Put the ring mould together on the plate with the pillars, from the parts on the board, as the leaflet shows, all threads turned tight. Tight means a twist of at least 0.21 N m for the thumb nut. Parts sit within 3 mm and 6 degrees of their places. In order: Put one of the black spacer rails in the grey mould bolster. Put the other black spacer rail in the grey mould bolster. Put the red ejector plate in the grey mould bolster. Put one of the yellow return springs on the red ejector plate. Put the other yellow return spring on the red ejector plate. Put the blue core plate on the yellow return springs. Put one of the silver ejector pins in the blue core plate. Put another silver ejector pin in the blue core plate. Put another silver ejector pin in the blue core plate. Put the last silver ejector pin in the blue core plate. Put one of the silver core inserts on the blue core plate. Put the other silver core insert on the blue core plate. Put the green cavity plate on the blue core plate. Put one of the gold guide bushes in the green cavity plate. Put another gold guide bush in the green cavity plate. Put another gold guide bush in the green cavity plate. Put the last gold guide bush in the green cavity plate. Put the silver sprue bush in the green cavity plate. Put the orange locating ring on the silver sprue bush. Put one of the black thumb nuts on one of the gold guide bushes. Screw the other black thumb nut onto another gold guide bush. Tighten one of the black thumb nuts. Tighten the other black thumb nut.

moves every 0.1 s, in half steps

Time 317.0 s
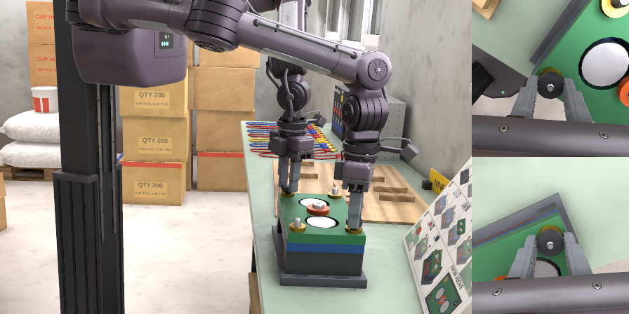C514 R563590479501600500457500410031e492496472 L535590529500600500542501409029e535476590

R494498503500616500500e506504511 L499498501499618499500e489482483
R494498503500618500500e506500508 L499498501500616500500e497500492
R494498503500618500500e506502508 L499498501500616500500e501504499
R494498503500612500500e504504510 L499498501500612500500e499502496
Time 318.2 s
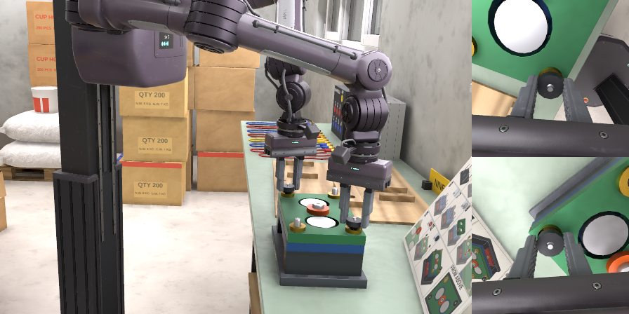C514 R563590479501600500421501562031e492497471 L535590529500600501402500479029e534473588

R494498503500612500500e507498513 L500498500500612500500e499500499
R494498503500616500500e507502513 L499500501499616501500e499500499
R494498503500618500500e506506511 L499500501500618500500e499504496
R494498503500618500500e506502511 L499500501500618500500e501508499
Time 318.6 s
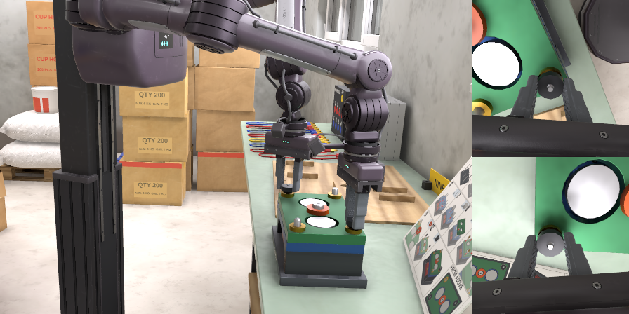C514 R563590479501600499496501600031e492497472 L535590529500600500421500561029e533473588

R494498503500616500500 L499500501500616500500e497500494
R494498503501610499510 L499500501500610500512
R496498501501576499500 L499498501500576500500
R496498501501536501500 L499498501500538500500
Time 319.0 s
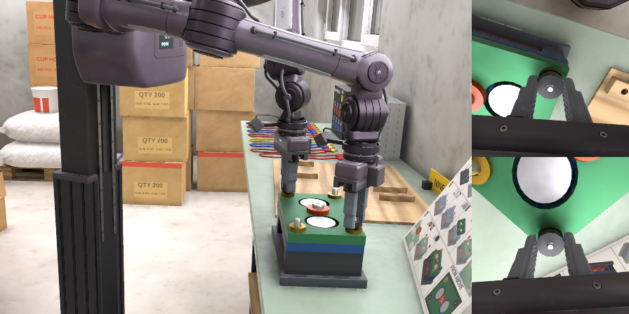C514 R563590479501600500566500575035e492499471 L535590529500600500483500599029e532470586

R497498503501514501500 L499498501500514500500
hold
R496498504 L499500501
hold
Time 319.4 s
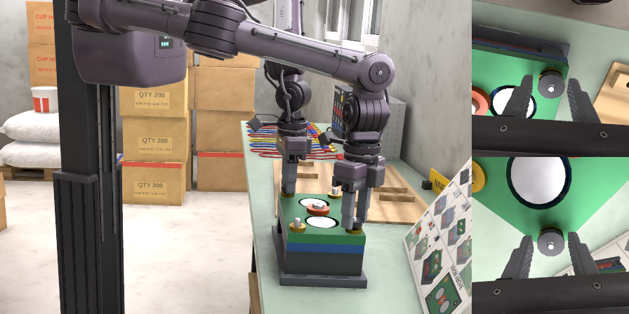C514 R563590479500600500570500571041e492499472 L536590529500600500490500599041e531469586

hold
hold
R497498503499450499500e506484508 L497498503500450500500
R497498503499400499500e514468511 L499498504500400500500
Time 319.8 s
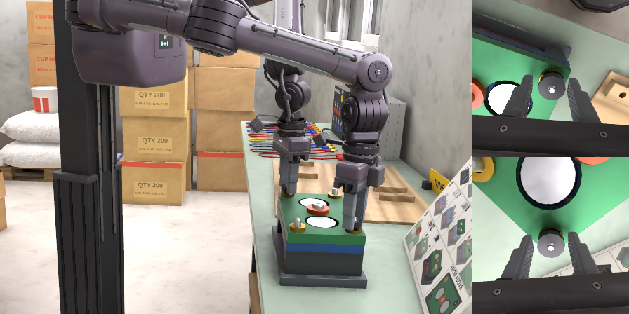C514 R563590479501600500550500587041e492498471 L535590528500600500465500594041e532471586

R499496501500382500500 L500498506500384500500
R497496503500382500500 L500500503500382500500
R496498504500382500500 L499500501500382500500
R496498501499382499500 L497498503499382499500
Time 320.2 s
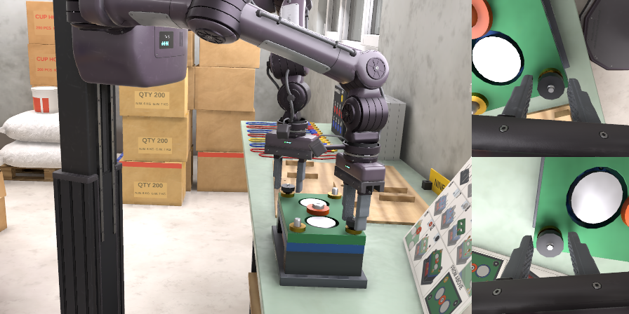C514 R563590479500600500464500593041e493492472 L536590529500600500405500532041e536479591

R497496503499382499500 L497498503499382499500
R496498501499382501500 L497500503500382500500
R497498503500382500500 L499500501500382500500
R499498501500382500500e509494514 L499498501500382500500
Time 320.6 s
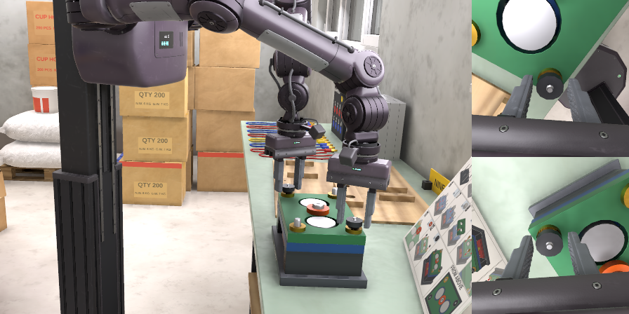C514 R563590479500600500408500540041e494487474 L535590529500600500411500455041e538488595

R497498503499382499500e504500510 L499498501500382500500
R497498503500384500500e506506508 L499500501499382499500e499518501
R496498501500382500500e506506508 L497500503500380497500e500510497
R496498501500382500500e506506508 L497498503500382500500e499500499
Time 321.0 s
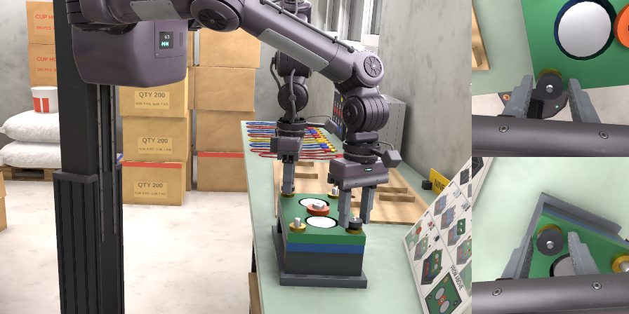C514 R563590479500600500417500444041e494487474 L535590529500600500491500400041e539492597

R496498501499382499500e503508508 L497498503500382500500e501498496
R497498503499382499500e504508507 L499498501500382500500e500500497
R496498501500382500500e506508508 L499498501500380500500e501500496
R497498500500382500500e506506508 L499498501500380500500e499504499
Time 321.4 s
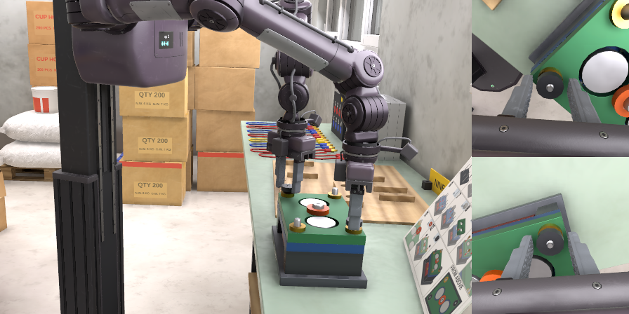C514 R563590479500600500491500400041e494487474 L535590529500600500572500431041e539492597

R497498503500382500500e506506511 L499498501500382500500e500500494
R497498503500382500500e506504511 L497500503500382500500e497498497
R497498503499382499500e504508507 L497498503499382499500e503504497
R497498503499382499493e504508507 L497498503500382500493e501502496
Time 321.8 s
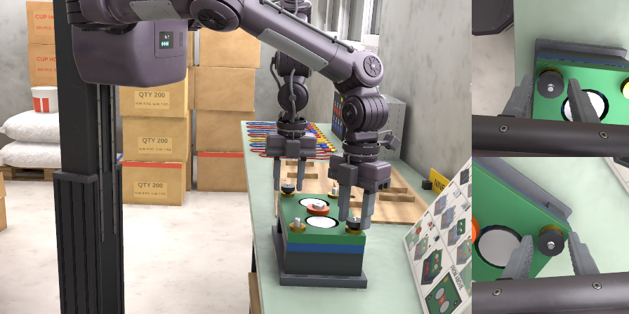C514 R563590479501600500564500423041e494487474 L535590529500600500600500502041e539492597

R496498501500382500500e507502510 L500498503500382500500e501508499
R499498501500388500500 L500498503500388500500
R497498503500430500493 L497500503500430500500
R497498503500476500493 L497500503500476500493
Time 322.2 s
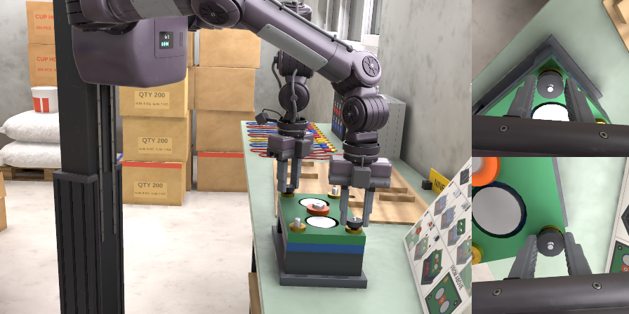C514 R563590479501600500599499488030e494485475 L536590529500600500572500570031e539495598

R496498501500498500493 L499498501500496500493
L499498501500500500493
R496498501499500501493
R496498501500500500504
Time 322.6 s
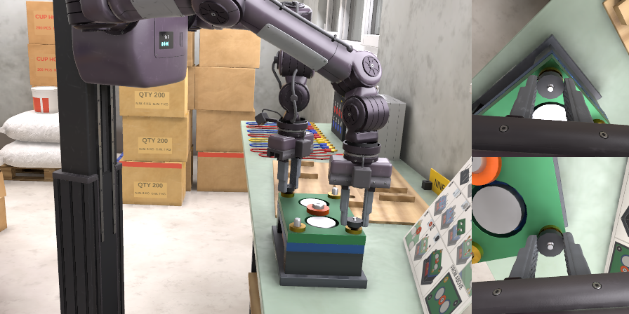C514 R563590479501600500599499488029e494485475 L536590529500600500571500570030e539495597

hold
hold
R496498501500550500500e503534497 L499498501499550499500e501484493
R496498501500600500500 L499498501500600500500
R496498501500618500500 L499498501500616500500
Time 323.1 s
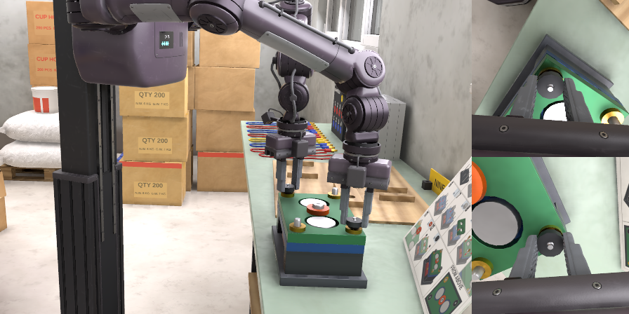C514 R563590479500600500589499453029e494489473 L535590529500600500592500540030e539492596

R494498503500618500500 L499498501500618500500e496468484
R494498503500618500500 L499498501500618500500
R494498503500618500500 L499498501500618500500e491464480
R494498503500618500500 L499498501499618499500
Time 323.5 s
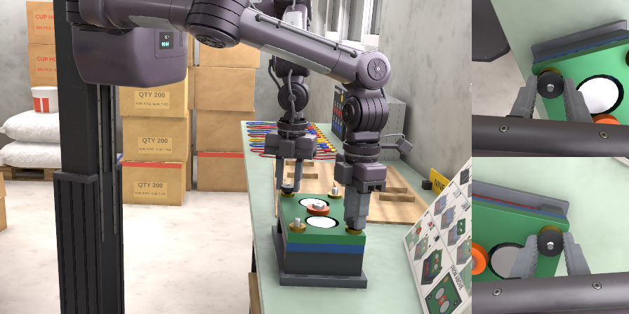C514 R563590479500600500519500402029e493495472 L535590529500600500589501454030e538484594

R494498503500618500500e500520508 L499498501499620499500
R494498503501618499500e503508506 L499498501500620500500
R494498503501618499500e507504507 L499498501500618500500
R494498503500618500500e506504511 L499498501499618499500
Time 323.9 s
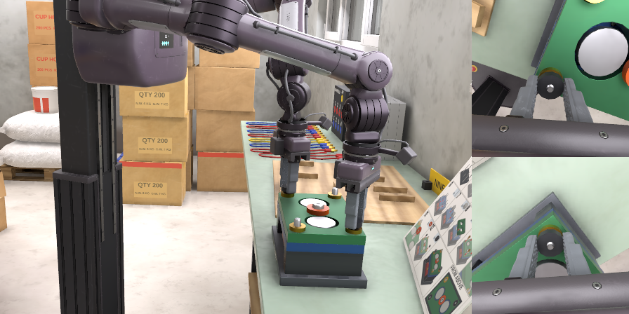C514 R563590479501600500445500417029e492497472 L535590529500600501530501405030e535476590

R494498503500620500500e506504511 L497498500499618499500
R494498503501618499500e506504508 L499498501500618500500e487482485
R494498503501618499500e506502508 L499498501500618500500e496498493
R494498503500618500500e506502508 L499498501500618500500e501504496
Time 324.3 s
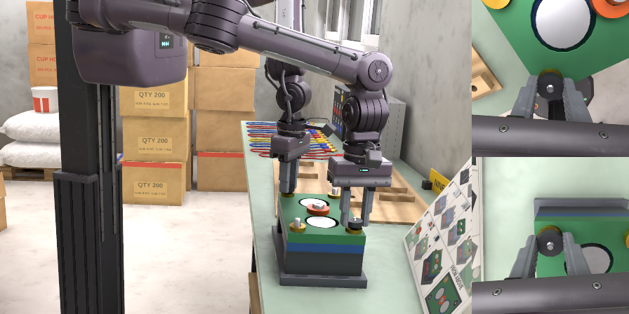C514 R563590479500600500400500503029e492497472 L535590529500600500435500424029e533472587

R494498503500618500500e507502510 L499498501500618500500e501506499
R494498503500618500500e506504508 L499498501500618500500e501506499
R494498503500618500500e506504508 L499498501500618500500e500504494
R494498503500620500500e504502510 L499498501500620500500e499500496
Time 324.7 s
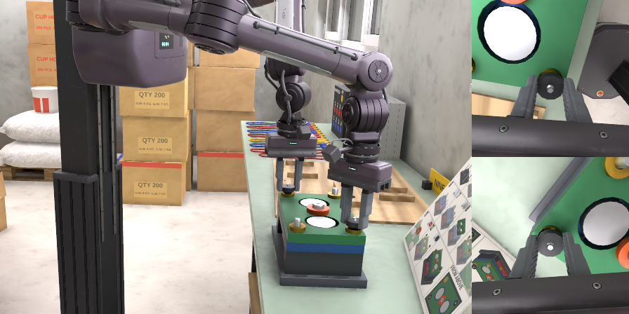C514 R563590479500600500439500579029e492497472 L535590529500600500400500501029e533472587

R496498501500474500500e506504511 L497498503500476500500e501504501
hold
hold
L497498503500492500493
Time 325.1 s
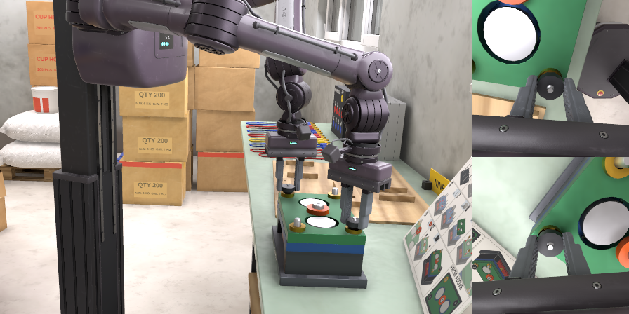C514 R563590479500600500431500572029e492497472 L535590529500600500400500491030e533472587

L497498503500498500504
R496498501500512500500 L497498503500498500516
R496498501500554500500e506504511
R496498501500598500500e506504511
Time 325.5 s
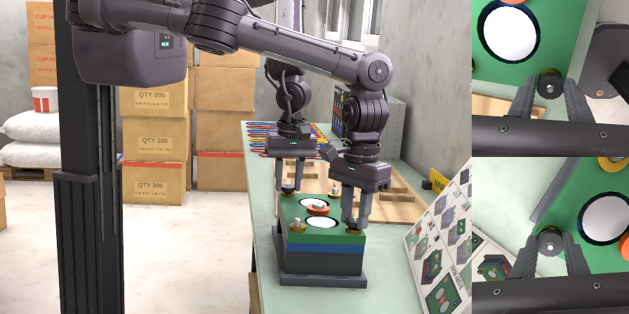C514 R563590479500600500445500583029e492497472 L535590529500600500400500490041e533472587

R496498501500616500500e506506511
R496498501500612500500e506502511
R496498501500456500500e504502510
R497498503500410500504
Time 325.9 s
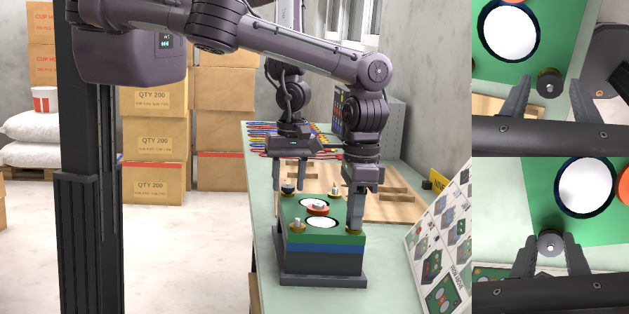C514 R563590479500600500489500599030e492497472 L535590529500600500401500490046e533472587

hold
hold
R497498503500498500504
R497498503500498500517
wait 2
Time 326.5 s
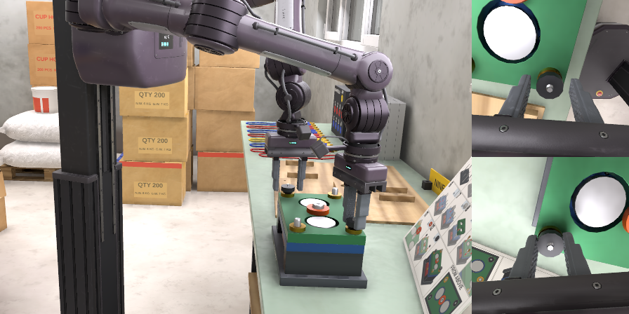C514 R563590479500600500466500594029e492497472 L535590529500600500401500490046e533472587

hold
hold
hold
R496480501 L497482503
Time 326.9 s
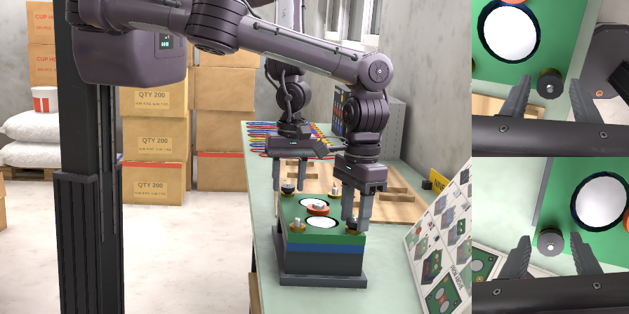C514 R563590479500600500465500594046e493497472 L535590529500600500401500490046e533472587

R496450501e503466500 L497452503
R490424504e500436492 L492426506
R476414510e487424482 L480416509
R465422516e480428480 L468422513
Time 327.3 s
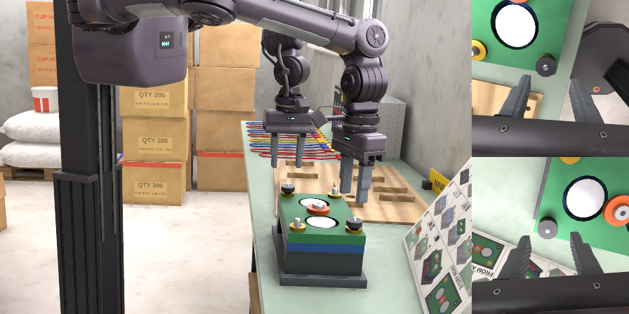C514 R560574480501600500465500594046e490485468 L533574530500600500401500490046e532463592

R456440516e476446479 L459438516
R458456515e477466480 L459456516
R468470510e483472489 L468470513
R480482509500500500500e493478499 L480482509
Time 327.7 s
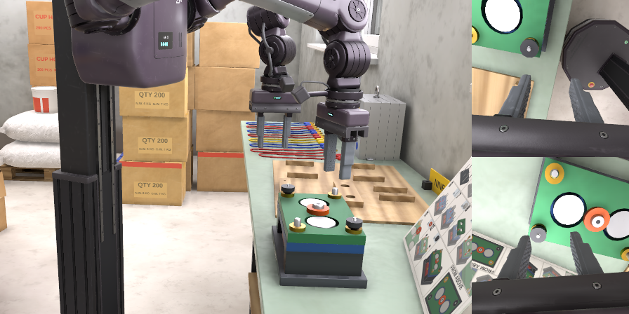C514 R552566482500600500465500594046e484475463 L525565532500600500401500490046e530456596

R492492506
R497496503
hold
hold
hold
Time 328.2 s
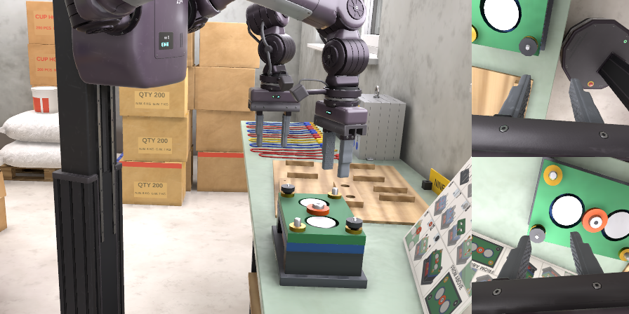C514 R552565483500600500465500594046e483473462 L525565533500600500401500490046e530455597

L497498503
hold
hold
hold
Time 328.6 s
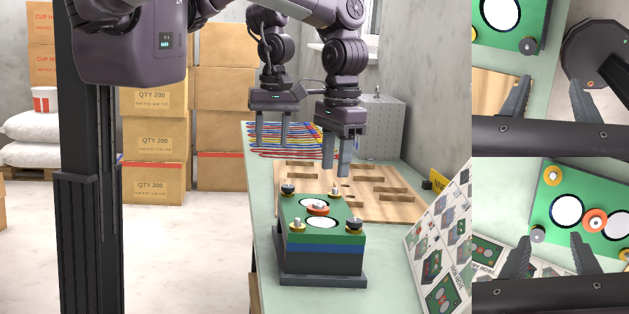C514 R552565483500600500465500594046e483473462 L525565533500600500401500490046e530455597

hold
hold
hold
hold
